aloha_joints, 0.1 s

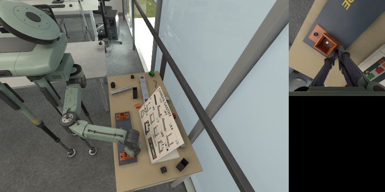R joints 90 92 -86 71 91 -95 28, 592 -509 39, 0 0 -100, 72 69 0, 8. Torso joints 617. Base. Camera 587 -794 939, 12 64 -76, 99 -14 4
[1.566, 1.613, -1.495, 1.236, 1.584, -1.653, 0.483, 0.07, 0.617, 0.000, 0.000, 0.000]

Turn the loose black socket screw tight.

[1.562, 1.608, -1.490, 1.236, 1.580, -1.657, 0.185, 0.19, 0.617, 0.000, 0.000, 0.000]
